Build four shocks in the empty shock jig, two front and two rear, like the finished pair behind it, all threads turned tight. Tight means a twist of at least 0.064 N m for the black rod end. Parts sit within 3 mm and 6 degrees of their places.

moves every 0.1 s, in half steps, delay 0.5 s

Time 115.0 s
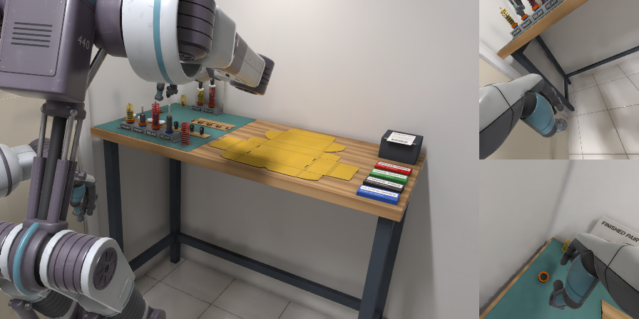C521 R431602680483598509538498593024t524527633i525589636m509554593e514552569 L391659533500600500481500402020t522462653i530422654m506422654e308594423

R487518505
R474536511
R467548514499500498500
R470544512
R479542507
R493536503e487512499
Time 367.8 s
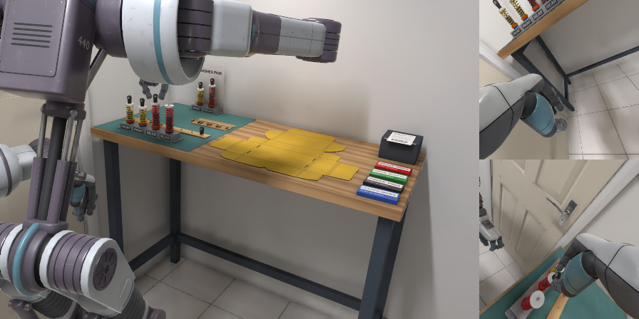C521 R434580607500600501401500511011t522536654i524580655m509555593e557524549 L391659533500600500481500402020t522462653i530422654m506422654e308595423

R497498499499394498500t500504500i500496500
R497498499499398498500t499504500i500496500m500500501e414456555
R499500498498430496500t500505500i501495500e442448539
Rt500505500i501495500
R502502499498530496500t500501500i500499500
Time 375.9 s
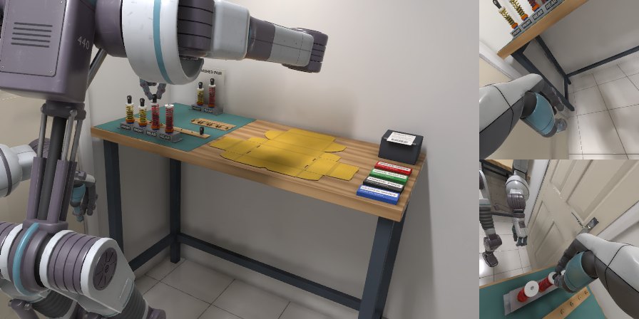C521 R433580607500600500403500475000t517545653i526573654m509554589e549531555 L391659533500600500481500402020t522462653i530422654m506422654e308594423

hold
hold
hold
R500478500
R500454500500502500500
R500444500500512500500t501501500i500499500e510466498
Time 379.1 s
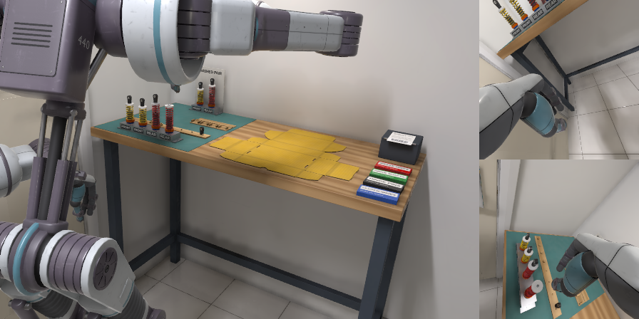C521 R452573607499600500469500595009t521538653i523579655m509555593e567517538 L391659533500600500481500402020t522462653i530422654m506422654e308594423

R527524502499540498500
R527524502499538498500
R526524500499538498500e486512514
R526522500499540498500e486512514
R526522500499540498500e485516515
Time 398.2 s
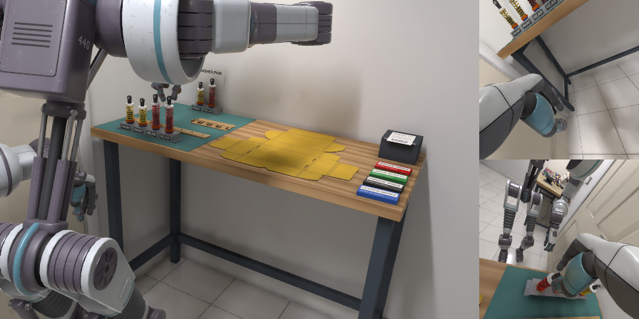C521 R446579599499600501431500427009t522538653i523580654m509555593e550513556 L391659533500600500481500402020t522462653i530422654m506422654e308594423

R504502498500604500500i500494500
R502502499500614500500t501507498i501494498m500500499e588494431
R502502499501612502500t502513496i502488496m500499496
R501500502503608501500t502514495i502488495e578474427
R501498502502600504500m500500496
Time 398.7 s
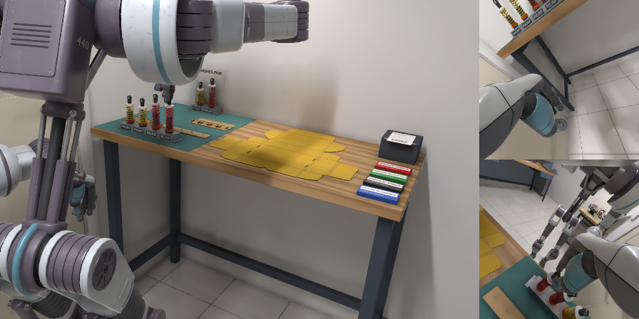C521 R446579599500600500471500404003t521542654i524576655m509555593e539513564 L391659533500600500481500402020t522462653i530422654m506422654e308595423

R500498500502586504500t501514495i502486495m500500496e549460445
R501498497502574504500t502516494i503484494m500500496
R502498499503570501500t501517494i503483493m500500496e523448467
R502498499503566501500i503482493m500500496
R499498498503560501500m500500496
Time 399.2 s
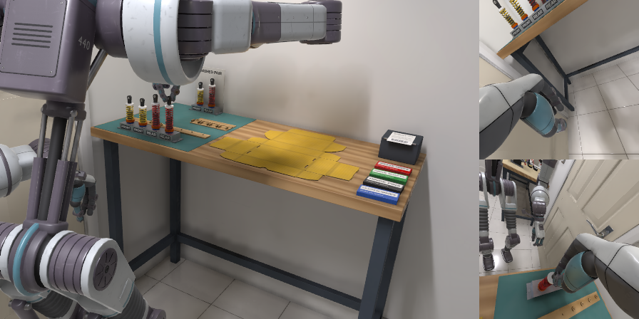C521 R446579599502600500405502469000t522547653i524571655m509554590e558510548 L391659533500600500481500402020t522462653i530422654m506422654e308595423

R499498498503558501500e510506487
R500498500503560501500m500500496e511536491
R503500501503564501500
R501498502503568501500
R498498501502572499500m500502499
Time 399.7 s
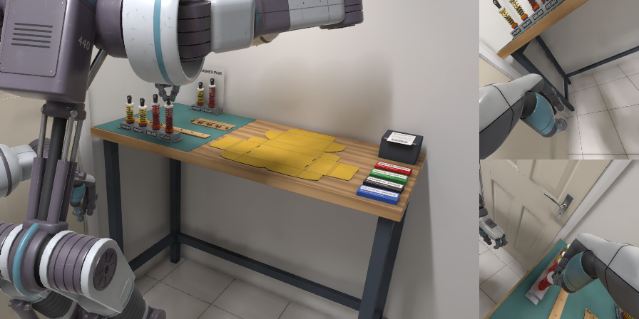C521 R447579600501600499407501536000t522548652i524571654m509554584e566498538 L391659533500600500481500402020t522462653i530422654m506422654e308595423

R498498501502578499500e471516536
R500498500502586499500
R500498500502594499500e437510567
R499502498502604499500e418510584
R500498500503594497500t501509497i502490497
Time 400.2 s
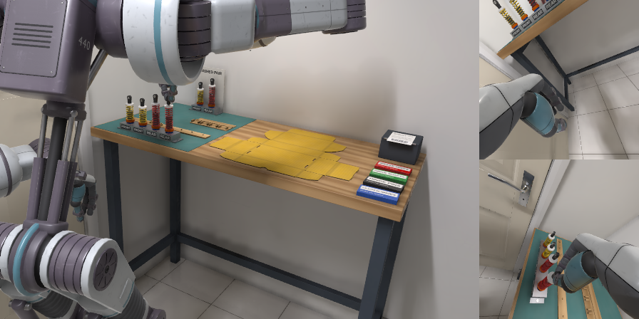C521 R447580600500600499440501580000t522547652i524571654m509554579e568503537 L391659533500600500481500402020t522462653i530422654m506422654e308595423

R498498501502562495500t500501500i500499500
R499498498500530496500t500499500i500501500
R501498497
Rt500499499i500500499
Ri500501500
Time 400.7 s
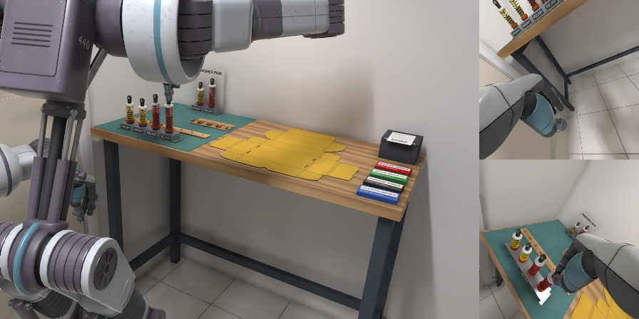C521 R447580599498600499517501599000t522548652i524571654m509556579e556507551 L391659533500600500481500402020t522462653i530422654m506422654e308595423

Rt500496500i499504500
Rt501491500i499508500m500498504
Rt500492501m500499504
Ri500503501m500500507
Rm500500505
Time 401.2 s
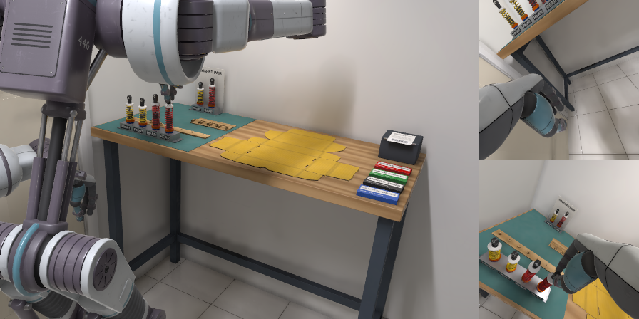C521 R447579599500600500545500590000t521545653i524573654m509556579e548509558 L391659533500600500481500402020t522462653i530422654m506422654e308595423

Ri500499500m500497506
R498500501500482500500m500498505e516492487
R499502503500442500500m500500506
R501502502500410500500e577484429
R502502499499398503500
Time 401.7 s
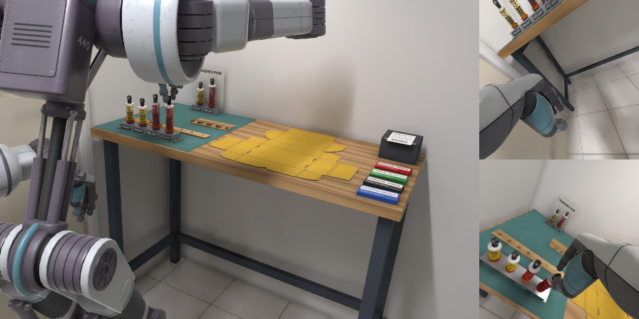C521 R447579599500600500544500590011t522537653i523580654m509555583e547509558 L391659533500600500481500402020t522462653i530422654m506422654e308595423

R502498499499402503500e573488425
R500500500500412504500
R498498501500420504500e538484452
R498498501499426503500e522470469
R498498501499434503500e505462487
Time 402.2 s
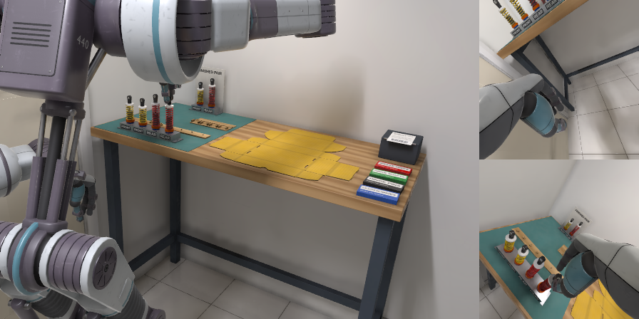C521 R447580600502600499510500600010t521536653i523579655m509554592e555507551 L391659533500600500481500402020t522462653i530422654m506422654e308594423

R500502500497440503500
R501496502499442503500
R499498503499442503500
R499500503499442503500e496548510
R498500501498440501500e493574516
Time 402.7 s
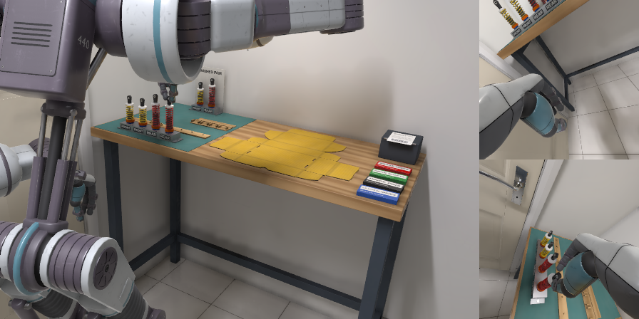C521 R447579599502600500437501577010t521536653i523579655m509554593e567502538 L391659533500600500481500402020t522462653i530422654m506422654e308594423

R500502500498434501500
R500502500498428501500
R498500501497422499500
R497500499497410499500e441528561
R497500499497400499500t500502500i500499500
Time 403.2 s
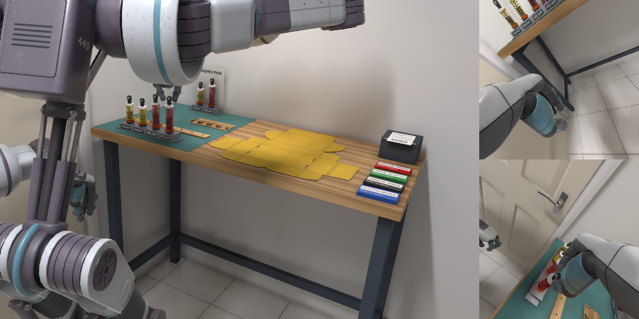C521 R446579600501600501406500534010t521536653i523579655m509554593e567502538 L391659533500600500481500402020t522462653i530422654m506422654e308595423

R498500501497398499500t500503500e419510572
R497502499497398497500t501508498i501493498m500500497
R500498500498396496500t500502500i500498500m499500500e413494566
R500500500498406496500t500503501i500498501m500500501
R500498500500442496500t499501501m500500502
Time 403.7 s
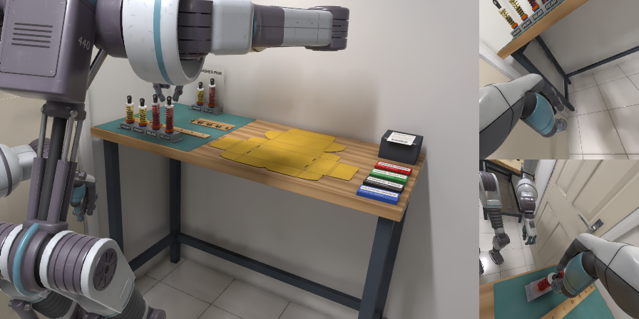C521 R446579599500600501406500466010t521536653i523579655m509554593e559516547 L391659533500600500481500402020t522462653i530422654m506422654e308595423

R500500500500490496500t499503500i500497500
R502500499500548496500t500505500i501494500e531494481
R502502499499590498500t501506499i501494499m500500499
R503500501500610500500t501512496i502488496m500500496e586498436
R503498501503614501500t500503499i500497499m499500500
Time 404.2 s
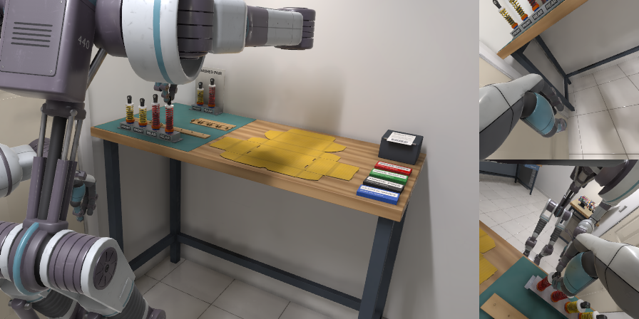C521 R446579599498600500469500405004t522541653i524576654m508554592e540517563 L391659533500600500481500402020t522462653i530422654m506422654e308594423

R501498502503610501500t501507498i501493498m500500498e585482424
R500498500502606504500t501513496i502487496m500500496
R500498500502594504500t502519493i503482493m501500496e560468436
R502498499502580504500t502517494i503484494m500500496
R500498500503572503500t502515495i502486495m500500496e533458460
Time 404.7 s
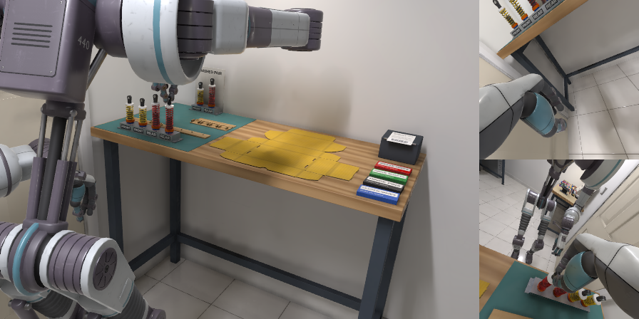C521 R446580599501600500431501427000t521546653i524571655m509554592e548517557 L391659533500600500481500402020t522462653i530422654m506422654e308595423

R500500500503568503500
R500498500503566501500t502514495m500500496
R502498499502564499500t502513496i502487496m500500496e511490485
R502498499502562499500i502488496
R500498500503564501500t502512496m500501497
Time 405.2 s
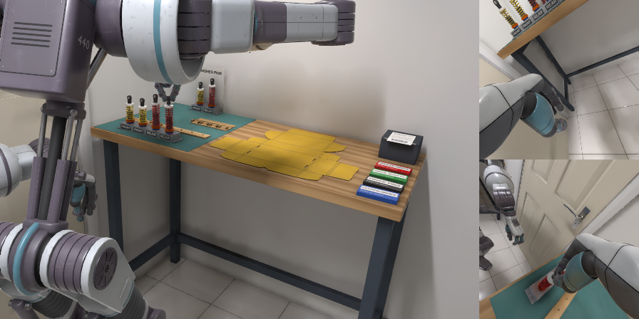C521 R446580600501600499400501507000t521547653i524570654m509554587e565510541 L391659533500600500481500402020t522462653i530422654m506422654e308594423

R500498500503568501500t502511496i502489496
R500498500503570501500t501509497i501491497m500501498e484514519
R499498503504576498500
R499498503504584498500t501510497e458512550
R500498500502594499500
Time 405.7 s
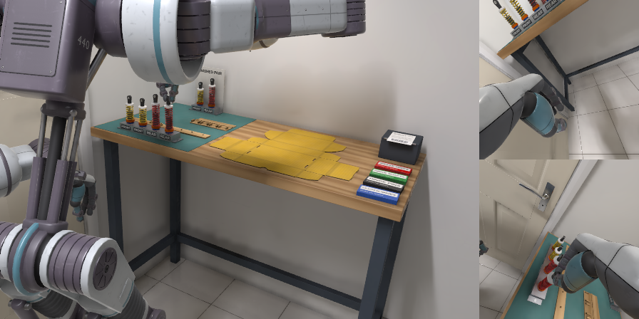C521 R447580599501600499421501562000t521547653i524570655m509555581e569505536 L391659533500600500481500402020t522462653i530422654m506422654e308594423

R500498500502604499500e421510580
R500500500501600497500t501507498i501494498
R498498501502568495500t500502500i500499500
R497498499502534495500t500499500i500501500
R502498499501514497500
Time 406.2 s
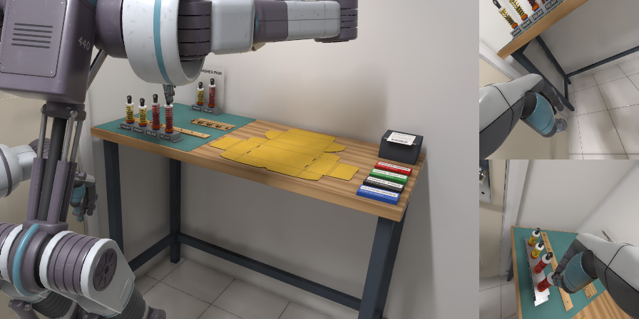C521 R447580600500600499476501597000t521546653i524570655m509556579e564509542 L391659533500600500481500402020t522462653i530422654m506422654e308595423

Rt501499500i500501500e493492505
hold
Rt501497500i500504500
Rt501492499i499508499m500499505
Rt500492500
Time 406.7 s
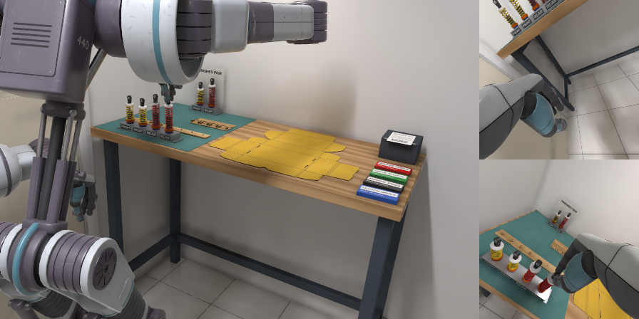C521 R447580600500600500543500590000t521545653i524571655m509556579e549513557 L391659533500600500481500402020t522462653i530422654m506422654e308595423

Rt500495500i499505500m500499510
Rm500500506
Rm500501505
R498500501500486500500m500500503
R498500501500450500500m500500503
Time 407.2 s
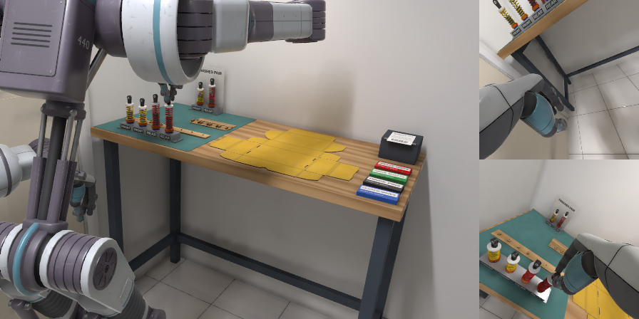C521 R447580600500600500545500589004t522541653i524575655m509555579e548512558 L391659533500600500481500402020t522462653i530422654m506422654e308594423

R500498500500416500500m500500503e573484435
R502498499498400501500
R501500497499398503500m500500502e576486421
R500500500499406503500
R498498501499416503500
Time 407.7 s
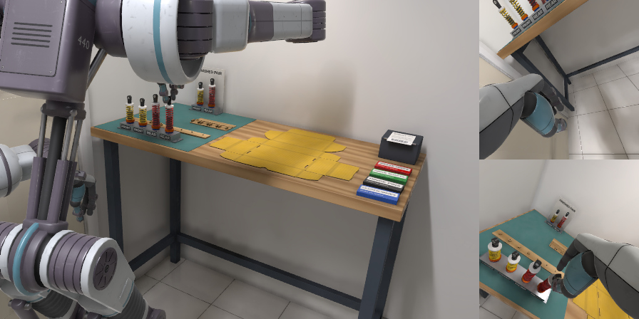C521 R447580600500600500542500591011t521536653i523580655m509555589e548512557 L391659533500600500481500402020t522462653i530422654m506422654e308594423

R498500501499424503500e527476465
R500500500500432504500e509462481
R501500502499438503500
R500502500497440503500
R499498503497440503500
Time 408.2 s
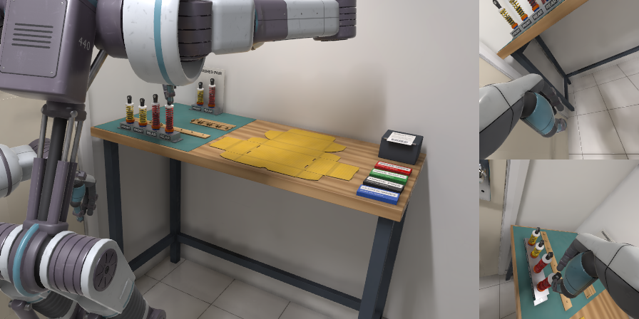C521 R447580599502600500461501592011t522536653i523580655m509555593e565508541 L391659533500600500481500402020t522462653i530422654m506422654e308595423

R499500503498440501500e496534510
R498500501498438501500e492568516
R499502498498432501500
R499504498498424501500
R498498501497416499500
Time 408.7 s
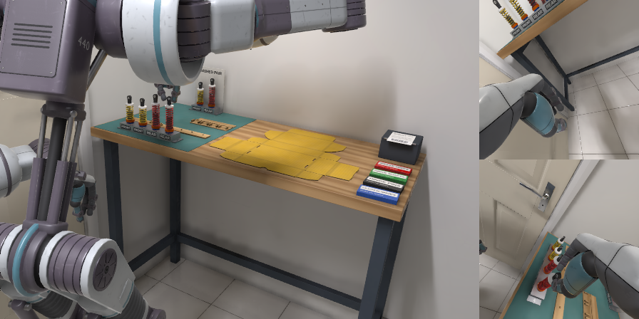C521 R446579599501600501415501553011t522536653i523580655m509554593e568501537 L391659533500600500481500402020t522462653i530422654m506422654e308595423

R497500499497408499500
R497500499497400499500t500502500i500498500e427520569
R500502500497396497500t500503499i500497499
R498500501498396496500t500499500i500500501e414500570
R499502498498398496500t500502500i500498500
